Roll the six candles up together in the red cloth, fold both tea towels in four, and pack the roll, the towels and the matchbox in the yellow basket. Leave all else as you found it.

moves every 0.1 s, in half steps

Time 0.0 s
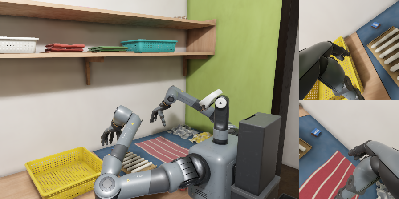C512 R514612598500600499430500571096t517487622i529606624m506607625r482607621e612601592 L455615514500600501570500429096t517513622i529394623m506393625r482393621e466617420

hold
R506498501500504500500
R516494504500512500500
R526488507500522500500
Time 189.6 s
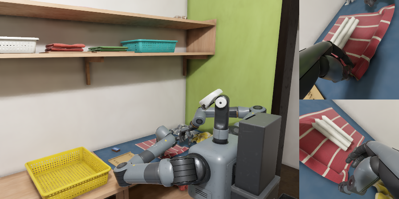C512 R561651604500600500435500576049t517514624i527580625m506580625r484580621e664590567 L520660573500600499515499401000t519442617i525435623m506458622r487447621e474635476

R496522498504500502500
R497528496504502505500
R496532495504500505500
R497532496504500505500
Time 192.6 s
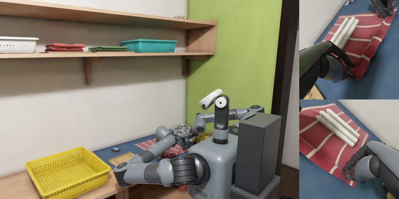C512 R560661603497600503435496576000t517540625i524552625m506549626r487548621e663590569 L520660573500600499515499401000t519442617i525435623m506458622r487447621e474635476

Rt503527488i499484493m500491495
Rt505535482i498479490m500489493
Rm500490494
Rt505530484
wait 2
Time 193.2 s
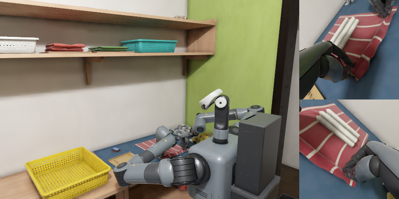C512 R560661603497600503435496576000t516546623i524552625m506547625r487547621e663590569 L520660573500600499515499401000t519442617i525436623m506458622r487447621e474635476

R498498504498500499500 L500494500
R494492506497500496500 L500488500500498500500
R492486510497500496500 L499482502500496500500
R491480513496500498500 L496480503500496500500
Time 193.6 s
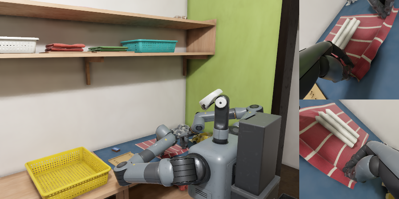C512 R559659604499600501435499576000t516546623i524552625m506547625r487547621e661589570 L519658573500600499516499401000t519442617i525436623m506458622r487447621e474634477

R491476513496500498500 L494478506500496500500
R492476511 L493478508500494500500
R492478511 L492478510500494500500
R492478511 L490480510500496500500
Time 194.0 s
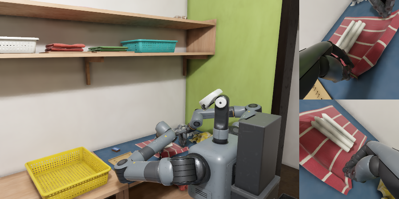C512 R557654607500600500435500576000t516546623i524552625m506547625r487547621e659588571 L518653575500600499520499402000t519442617i525436623m506458622r487447621e474632479

R492478511t501496501i500499499m500504500r500504500 L489482512500496500500
R492480511 L489482512500496500500
R491480513498500499500 L491482513498496499500
R490480515496500498500t501505498i500494498m500500499 L490482515496496500500
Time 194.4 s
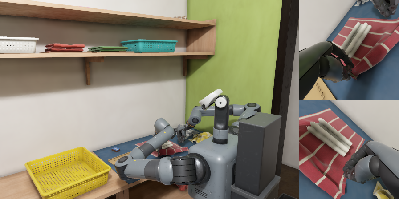C512 R556650609501600499435501576000t517544623i524554625m506550624r487551621e657587572 L516649578500600499523499403000t519442617i525435623m506458622r487447621e475629481

R489482517497500496500t501507497i499493497m500499499 L488484514496496500500
R489484517t500504499i500495499m500500499e479484509 L488484514
R487482516498500499500t500500499i500497499m500501500 L487484516498496499500
R487482516496500498500i500497499m500501501 L487484516496496498500m500500498
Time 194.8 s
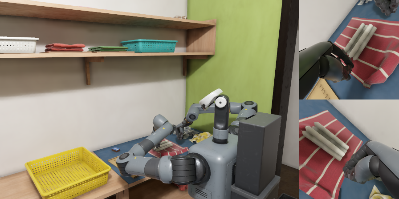C512 R553646613502600497435503576000t517544623i524553626m506550624r487551621e654584574 L513645581501600496526496403000t519442617i525435623m506458622r487447621e476626484

R489488517 L489488517496498500500
R488488518496500498500t500502499 L486492517497498501500
R485490519m500501500 L485492519498498499500t501494497i499508498m500499501
R485492519497500496500t500502499 L485494519496498498500t499502501i500503500m500497502
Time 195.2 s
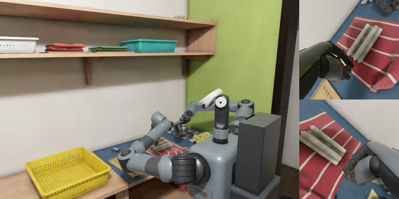C512 R550643617504600495435507576000t516543622i524553625m506550624r487551621e649582577 L510643585502600493527493404000t519441617i525435624m506457621r487447621e477624487

R484494521 L485494519496498500500t497518507i500497502m500492504r500502500
R484494521496500498500i500498499 L485494519497498501500t497517506i500501501m500492503
R485494519496500498500t500501499 L485494519498498499500i500503501
R485494519 L486494517498498499500i499506500
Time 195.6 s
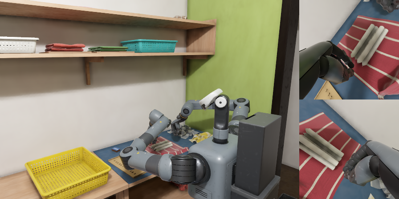C512 R547642621506599492436510576000t516543622i524553625m506550624r487551621e644581579 L507642589503600490529490405000t519452621i525435625m506452623r487448621e479621490

R484494521499500497500 L486494517498498499500i499506500
R485494519496500498500 L486494517498498499500i499507500
R487496516 L489496517497498501500i499507500m500496502
R492498511498500499500 L492498511t498506501i499508499
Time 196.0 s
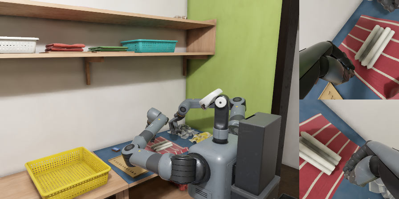C512 R543641625508599490436512576000t516543622i524553625m506550624r487551621e639580581 L504641593503599489530488405000t518454622i524442626m506451623r487449621e481619493

R496498507i500499500 L497498505498500499500t499505500i500504498
Lt499502499i500503498m500499500
hold
Lt501489496i499508497m500504498
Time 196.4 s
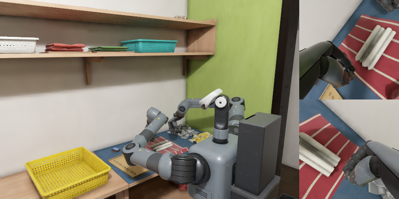C512 R543641626508599490436513575000t516543622i524553625m506551624r487551621e638580582 L504641593504599488530487405000t517459621i524446624m506449624r487449621e482618494

R501500498t500501500m500502501 Lt502484494i499510496m500505498r500499500
R508502490502500501500t499492501i501507501m500510502r499508501 L504502493502498501500t501496498i500500499m500495500r499492502
R512506482504500502500t499476502i502521502m500524503r498521501 L511506483504498502500t500520503i502482502m500477503r498481502
R520508472504500502500t500467501i503530501m500531501r497532500 L521508475504498502500t500534502i503472501m500467501r497471500
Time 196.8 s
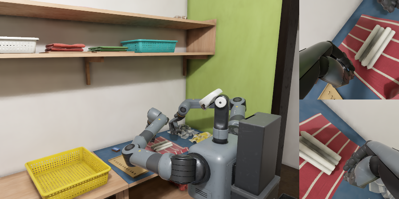C512 R544641624507599491436512576011t516534623i525561626m506562626r486560622e640580581 L505641592503599489531489406001t517459621i524442624m506442624r486440622e481620492

R526510464504500502500t500473500i502520499m500521499r498524499 L526510469504496500500t499534502i502477501m500474500r498479499e486512481
R528512461503500504500i501514498m500513498 L529512468504496500500i502484500m500486499
R528514461504500505500t500495500r500504499 L529512468505496503500i501493499r499493499
R528514461505500503500t501499500i500504499 L530512466505496503500t500502500
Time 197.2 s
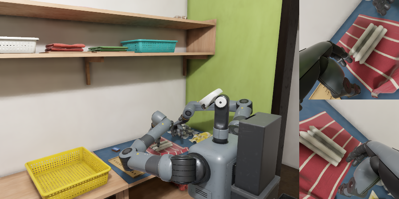C512 R550644616505600494435507576061t516508623i527585625m506585625r484584621e649583577 L511644585502600493534493406060t516492623i527416625m506416625r484418621e478623488

R528514461504500502500r500501500 L527512467504494502500
R528512461504500502500 L527512467504494500500
R528514461503500504500i500499500m500499500 L529512468504496500500
R528514461503500504500t500501500 L529512468504496502500
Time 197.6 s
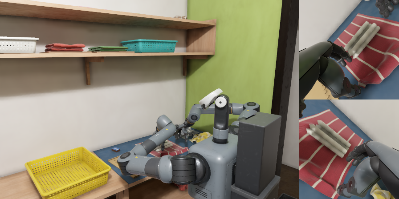C512 R556647608502600498435503576061t517508623i527586625m506586625r484585621e658587572 L517646578501600497537497407060t516492623i527415624m506415625r484415621e477627485

R527512463504500502500 L526512469504496502500
R523510471504500502500 L522510473504496502500
R516508479 L515506481
R508504489 L509502491502500501500
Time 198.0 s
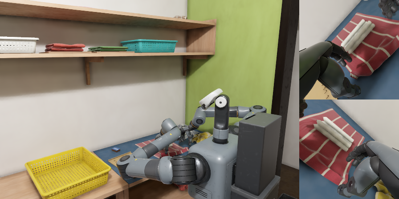C512 R561649601500600500435500576060t517508623i527585625m506585625r484585621e664590567 L522648573500600500540500408060t516492623i527415624m506415625r484415621e476630483

hold
hold
hold
R498508499t500504501i500496500m500496500r500496500 L503506506500502500500t501496500i500502500m500501499r500502500
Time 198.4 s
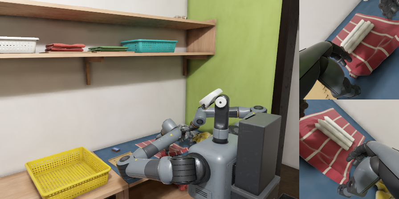C512 R562650601501600500435500576060t517508623i527585625m506585625r484585621e665590567 L522649572499600500540500408060t516492623i527415624m506415625r484415621e476630483

R498516499t501509500m500497499 L507514513500506500500t501491500i500504500m500502499
R499528497t500502500i500499500m500498500r500498500 L509526516498508499500t500496500i500502500m500501500
R499536497t500504500i500497500m500498500r500499500 L511534517498506499500t500501500e504506505
R498538499t500498500i500499500m500499500 L510540515501506498500
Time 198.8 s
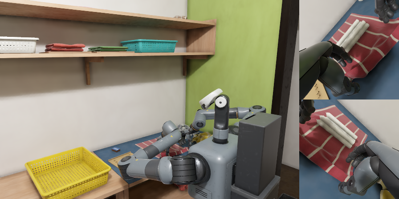C512 R561655601501600500435501576051t517514624i527582625m506582625r484582621e664590568 L524654576500600499536499407053t517487623i527418624m506416624r484416621e477631484

R500536500 L508538511
R501528498 L504534505500502500500
R501520498 L502524501
R500510500 L502512501
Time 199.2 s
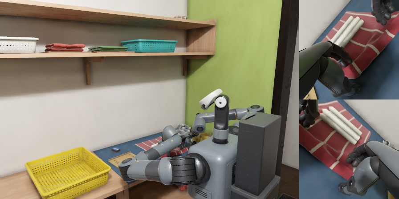C512 R561661601501600500435501576052t517513624i527581625m506581624r484581621e662590569 L525661577500600499534500406055t517489623i527418624m506416625r484416621e478634484

hold
R500500500
hold
Rt500503500i500497500m500497500r500497500 Lt500497500i500503500m500503500r500503500
Rt500505500i500495500m500495500r500495500 Lt500495500i500505500m500505500r500505500
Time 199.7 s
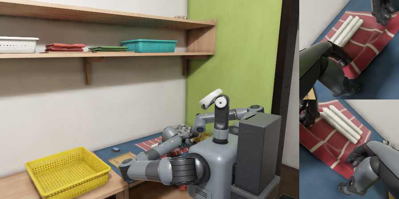C512 R561662601501600500435500576049t517514624i526579625m506579625r484580621e662590569 L525662577500600500534500406053t517488623i527419624m506418625r484418621e478634484

Ri500495500m500495500r500495500 Lt500495500i500505500m500505500r500505500
Rt500504500i499495500m500495500r500495500 Lt500496500i500505500m500505500r500505500
Rt500504500i499494500m500495500r500495500 Lt500496500i500505500m500505500r500505500
Rt500504500i499494500m500495500r500495500 Lt500496500i500505500m500505500r500505500
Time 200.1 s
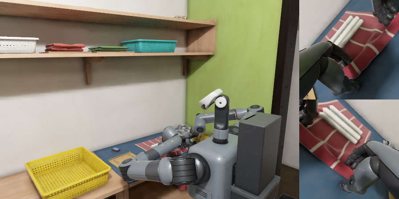C512 R561662601501600500435500576037t517519624i526572625m506573624r485573621e662590569 L525662577500600500534500406041t517482623i526426624m506425625r485425621e478634484

Rt500504500i499494500m500495500r500495500 Li500504500m500505500r500505500
Rt500504500i499494500m500495500r500495500 Lt500497500i500504500m500505500r500505500
Rt500504500i499494500m500495500r500494500 Lt500496500i500504500m500505500r500505500
Rt500505500i499494500m500495500r500494500 Li500504500m500505500r500505500
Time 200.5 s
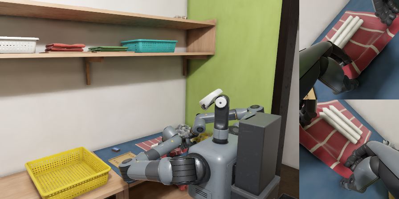C512 R561662601501600500435500576027t517523624i525566625m506567625r486568621e662590569 L525662577500600500534500406032t517479623i526430624m506430625r485430621e478634484

Rt500505500i499493500m500495500r501494500 Lt500496500i500504500m500505500r500505500
Rt500505500i499493500m500495500r501494500 Lt500496500i500504500m500505500r500505500
Rt500505500i499492499m500495500r501494500 Lt500496500i500504500m500505500r500505500
Rt500505500i499492499m500495500r501494500 Lt500496500i500504500m500505500r500505500
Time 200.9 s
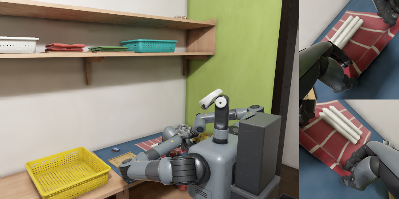C512 R561662601500600500435500576013t517530624i524557625m506560625r486559621e662590569 L525662577500600500534500406021t517474623i525436624m506437625r486437621e478634484

Rt500505500i499492499m500495500r501494500 Lt500496500i500504500m500505500r500505500
Rt500505500i499493500m500495500r501494500 Lt500496500i500504500m500505500r500505500
Rt500505500i499493499m500495500r501494499 Lt500496500i500504500m500505500r500505500
Rt500506500m500495500r501494499 Lt500495500i500505500m500505500r500505500
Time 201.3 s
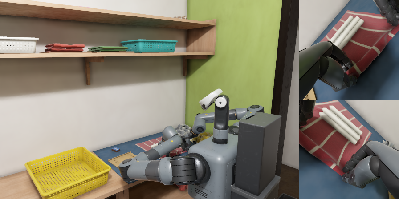C512 R561662601500600500435500576003t517534624i524552625m506555625r487552621e662590569 L525662577500600500534500406012t517470624i525440625m506443625r486442621e478634484

Rt500506500m500494500r500495500 Lt500495500i500505500m500505500r500505500
Rt500507500m500494500 Lt500495500i500505500m500506500r500505500
Rt500508499m500495499 Lt500495500i500505500m500506500r500505500
Rt500510499 Lt500495500i499505500m500506500r500505500
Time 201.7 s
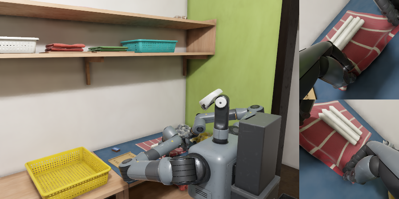C512 R561662601500600500435500576000t516538625i524551625m506551626r487547621e662590569 L525661577500600500534500406000t517464624i524446625m506449626r487449621e478634484

Rt501510497i500496498m500496498 Lt500495500i499506499m500504499
Rt502515495i499492497m500494497 Lt500494500i499506499
Rt503519493i499490496m500492496 Lt500496499i500503499m500504498
Lt500491497i499506498m500505497
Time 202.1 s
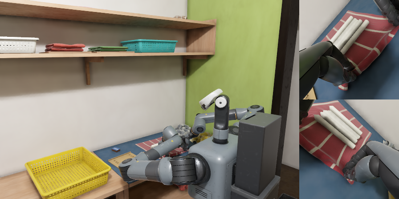C512 R561662601501600500435500576000t516543624i524549625m506549625r487547621e662590569 L525661577500600500534500406000t517464625i524448625m506449626r487452621e478634484

Lt501485495i499509497m500507497
Rt503515494 Lt501483494i499511496m500508496
hold
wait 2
Rt503515495
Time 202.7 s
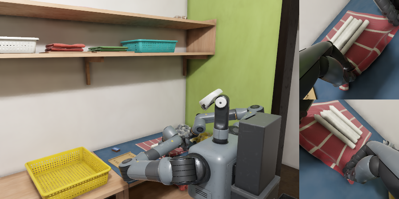C512 R561662601501600500435500576000t515542624i524550625m506549625r487547621e662590569 L525661577500600500534500406000t517463624i524448625m506449626r487452621e478634484

hold
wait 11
R497496501 L498498499
R496490503 L496494503
R494484506 L495488504
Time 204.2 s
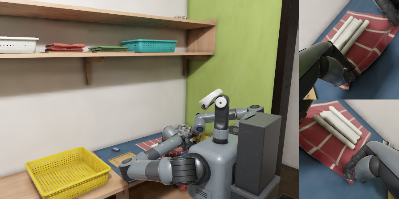C512 R561661601501600500435501576000t515542624i524550625m506549625r487547621e662590569 L525661577500600500534500406000t517463624i524448625m506450626r487452621e478634484

R493482508 L496482507
R493480508 L495480509
R495478509 L493480508
R493478508 L492480507
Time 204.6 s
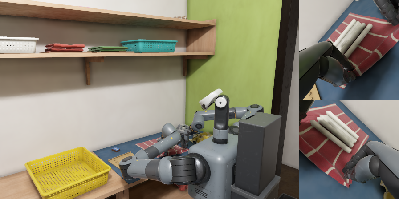C512 R560657602501600500435500576000t515542624i524550625m506549625r487547621e661589570 L524657579500600500534500406000t517463624i524448625m506450626r487452621e478632485

R493480508 L493480508
R492480510t502500500i500501500m500502500r500504500 L493482508
R492480510 L494482506
R494484506i500501500 L495486504
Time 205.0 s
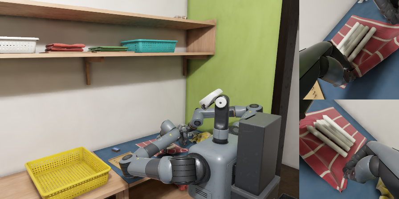C512 R558652605501600500435501576000t516541624i524552625m506550625r487550621e660588570 L522653581500600500534500406000t517463624i524448625m506450626r487452621e478630486

R496488503 L497490505
R499494502m500500499 L499494502502502501500
L500498500
Rt500501499 L500500500500500500500
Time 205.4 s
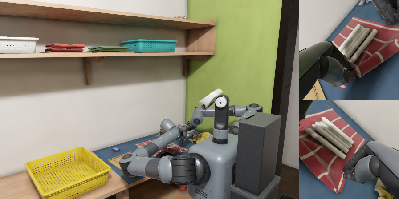C512 R558651605501600500435500576000t516542624i524552625m506551625r487551621e660588570 L522651581500600500533500406000t517463624i524448625m506450626r487452621e478629486

R500500500
Rt501502499
Rt501503499i500498499m500499500
Rt501504499
hold
hold
Rt501503499
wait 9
Rt500502499i500499500
hold
hold
Rt501503499
Ri500498499m500499499
hold
hold
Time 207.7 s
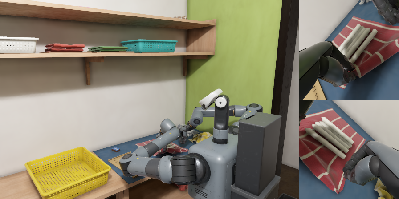C512 R558651605501600500435500576000t516542623i524552625m506551624r487551621e660588571 L522651582500600500533500406000t517463624i524448625m506450626r487452621e479629487

R499500497i500499500r500501500
R500500496t500495500i501506501m500507501r499507501
R501502494501500503500t500481501i502517502m500519502r498517501
R499502493t500474501i503528501m500523502r498525500
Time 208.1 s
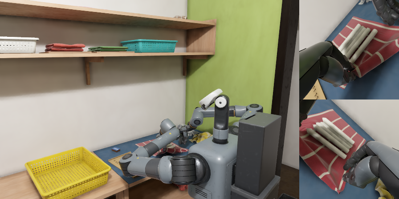C512 R558651604499600500435499576016t516531624i525563626m506563626r486563622e661588570 L522651582500600500533500406000t517463624i524448625m506450626r487452621e479629487

R499502493500500500500t500476500i502518500m500521500r498518499
R500500491t500486499i501512498m500513498
R500502491t500494499r499506499
R500502491
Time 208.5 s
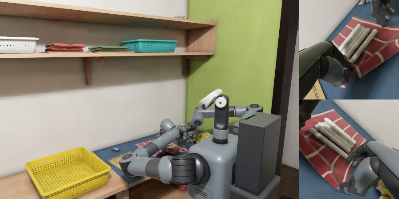C512 R558651603500600500435500576050t516513623i526579625m506580624r485578621e661588570 L522651582500600500533500406000t517463624i524448625m506450626r487452621e479629487

R500500491t501500500
R499500493
R498500495i500499500
R498502495
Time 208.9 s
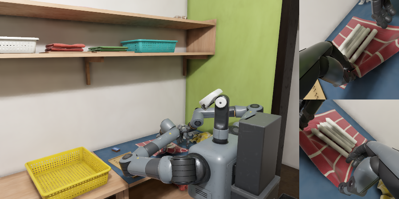C512 R557652601500600500435500576051t517513623i527580625m506580624r484581621e661588570 L522651582500600500533500406000t517463624i524448625m506450626r487452621e479629487

hold
hold
hold
R500502500 L497496501
R501506498 L495494504
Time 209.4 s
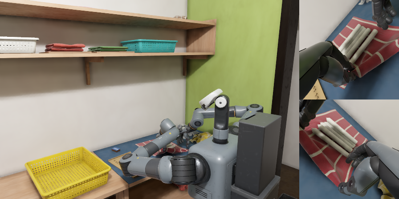C512 R557652601500600500435500576050t517513623i527580625m506580624r484581621e661588570 L522651582500600500533500406000t517463624i524448625m506450626r487452621e479629487

R501512498 L493490508
R501516498 L494486511
R501516498 L492486510
R499516497 L492486510
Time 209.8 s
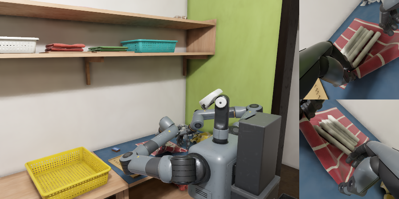C512 R558656601500600500435500576050t517513623i527580625m506580624r484581621e661589570 L520648584500600500533500406000t517463624i524448625m506450626r487452621e479627488

R499516497 L492486510
R499516497 L492486510
R500512500 L493490508
R500508500 L494492506
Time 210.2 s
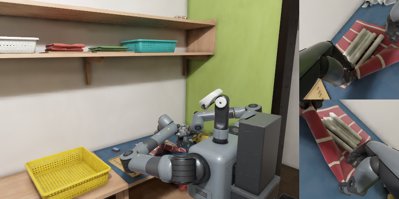C512 R557659600500600500435500576050t517513623i527580625m506580624r484581621e660588571 L519646586500600500533500406000t517463624i524448625m506450626r487452621e479626489

R500504500
hold
hold
hold
